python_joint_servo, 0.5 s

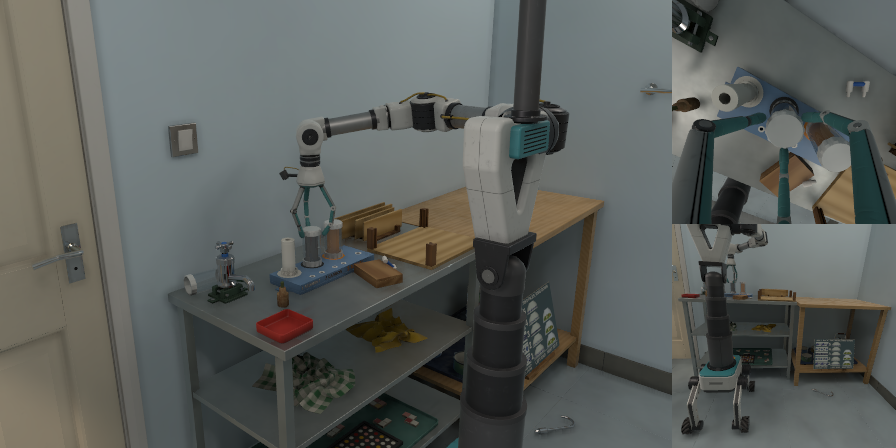R joints 93 12 -101 63 -84 81 -40, 616 33 952, 1 -1 -100, 1 -100 1, 62, tips 0 -38 200, 33 19 200, -32 19 199. Torso joints 399. Base. Camera -604 1181 1506, 66 -68 -30, -72 -69 -1
arm.servo_j([1.624, 0.217, -1.766, 1.098, -1.468, 1.419, -0.705])
arm.gripper.move(0.062)
arm.move_thumb(0.000, -0.038, 0.200)
arm.move_index(0.033, 0.019, 0.200)
arm.move_middle(-0.032, 0.019, 0.199)
torso.move(0.399)
base.move(0.000, 0.000, 0.000)

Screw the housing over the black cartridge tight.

arm.servo_j([1.626, 0.214, -1.771, 1.092, -1.460, 1.419, -0.387])
arm.gripper.move(0.038)
arm.move_thumb(0.000, -0.021, 0.195)
arm.move_index(0.011, 0.006, 0.194)
arm.move_middle(-0.012, 0.007, 0.194)
